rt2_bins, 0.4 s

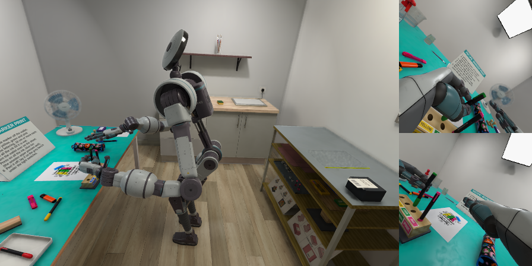R 622 122 103, 34 30 -89, 72 52 46, 36, tips 73 128 92, 38 178 119, 6 189 126. L 556 337 145, 51 -86 -9, -86 -51 0, 7, tips 21 -43 153, 33 -71 154, 9 -71 154. Base. Camera -258 1206 810, 15 -90 -42, -98 -19 5

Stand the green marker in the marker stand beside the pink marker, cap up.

0 128 128 128 128 128 128 179 128 128 128 128 128 128 128 128 128 128 119 126 117 121 129 255 128 128 128 128 128 128 128 128 128 128 128 128
